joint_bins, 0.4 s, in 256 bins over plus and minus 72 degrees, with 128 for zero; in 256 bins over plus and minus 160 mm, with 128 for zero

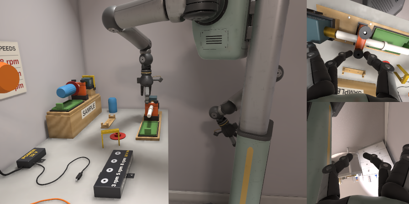R joints -42 15 -28 100 34 -94 86, -41 -223 717, -61 -17 -78, 10 -99 14, 25, tips 0 -22 145, 23 102 129, 0 21 146, -23 101 131. L joints 87 8 -108 94 -71 -4 126, 457 -11 960, 0 0 -100, -64 77 0, 27, tips 0 24 145, 23 -100 131, 0 -21 147, -23 -101 130. Torso joints 876. Base. Camera -167 845 1241, 54 -80 -27, -83 -56 -1

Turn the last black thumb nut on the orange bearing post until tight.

128 128 128 128 128 128 128 50 128 128 128 128 128 128 128 128 128 128 128 128 129 128 127 128 129 129 118 13 128 116 123 128 130 129 128 145 120 128 129 129 128 128 128 128
